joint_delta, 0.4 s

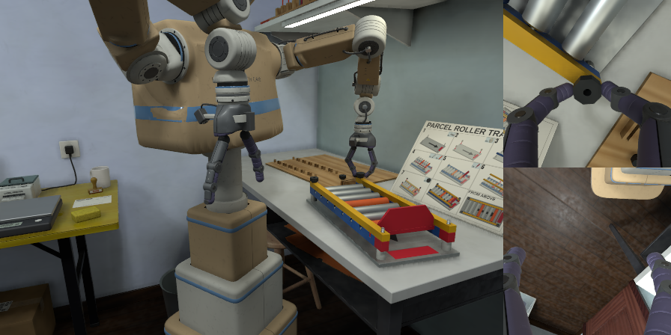R joints 133 41 -128 141 -61 14 92, 270 -277 245, 0 0 -100, 0 100 0, 126, tips 0 -74 146, 0 74 147. L joints 105 1 131 120 48 -6 155, 264 437 99, 1 -1 -100, -100 4 -1, 26, tips 0 22 146, 0 -21 147. Torso joints 575. Base. Camera 650 -746 428, -58 78 -24, 81 59 -3

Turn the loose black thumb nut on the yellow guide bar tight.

Ri500500500 L469472460494551493075481t500473488i500536481 B500500500
